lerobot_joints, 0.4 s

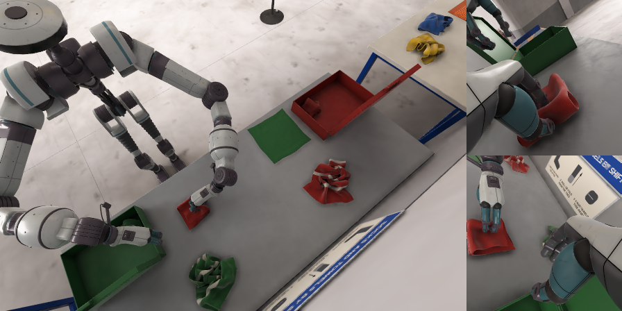R joints 90 48 -71 97 76 -59 3, 775 -147 1015, 0 0 -100, 71 70 0, 56, tips 21 20 154, 30 96 154, 6 96 154. L joints 71 37 -60 77 111 -63 -73, 736 88 850, 0 -30 -95, 1 95 -30, 20, tips 22 -36 154, 30 -77 155, 6 -76 156. Torso joints 500. Base. Camera 1099 145 1988, -38 20 -90, 59 80 -7
{"right_j1.pos": 90.3, "right_j2.pos": 47.5, "right_j3.pos": -70.8, "right_j4.pos": 97.4, "right_j5.pos": 75.8, "right_j6.pos": -58.8, "right_j7.pos": 2.8, "right_grip.pos": 47, "right_thumb_x.pos": 21.2, "right_thumb_y.pos": 19.8, "right_thumb_z.pos": 153.5, "right_index_x.pos": 29.9, "right_index_y.pos": 95.7, "right_index_z.pos": 154.3, "right_middle_x.pos": 5.6, "right_middle_y.pos": 96.1, "right_middle_z.pos": 154.2, "left_j1.pos": 70.9, "left_j2.pos": 37.1, "left_j3.pos": -59.6, "left_j4.pos": 77.1, "left_j5.pos": 110.9, "left_j6.pos": -62.7, "left_j7.pos": -73.0, "left_grip.pos": 17, "left_thumb_x.pos": 21.6, "left_thumb_y.pos": -35.8, "left_thumb_z.pos": 154.0, "left_index_x.pos": 30.3, "left_index_y.pos": -76.5, "left_index_z.pos": 155.1, "left_middle_x.pos": 6.1, "left_middle_y.pos": -76.1, "left_middle_z.pos": 155.7, "t1.pos": 499.8, "forward.pos": 0.0, "left.pos": 0.0, "turn_left.pos": 0.0}

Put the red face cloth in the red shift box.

{"right_j1.pos": 90.3, "right_j2.pos": 47.5, "right_j3.pos": -70.8, "right_j4.pos": 97.3, "right_j5.pos": 75.8, "right_j6.pos": -58.8, "right_j7.pos": 2.7, "right_grip.pos": 47, "right_thumb_x.pos": 21.2, "right_thumb_y.pos": 19.9, "right_thumb_z.pos": 153.5, "right_index_x.pos": 29.6, "right_index_y.pos": 95.7, "right_index_z.pos": 155.1, "right_middle_x.pos": 5.7, "right_middle_y.pos": 96.4, "right_middle_z.pos": 154.8, "left_j1.pos": 71.0, "left_j2.pos": 36.7, "left_j3.pos": -59.7, "left_j4.pos": 76.9, "left_j5.pos": 110.7, "left_j6.pos": -62.6, "left_j7.pos": -72.8, "left_grip.pos": 3, "left_thumb_x.pos": 21.4, "left_thumb_y.pos": -36.0, "left_thumb_z.pos": 153.9, "left_index_x.pos": 30.3, "left_index_y.pos": -65.6, "left_index_z.pos": 154.5, "left_middle_x.pos": 6.0, "left_middle_y.pos": -72.9, "left_middle_z.pos": 154.7, "t1.pos": 499.5, "forward.pos": 0.1, "left.pos": 0.1, "turn_left.pos": 0.0}
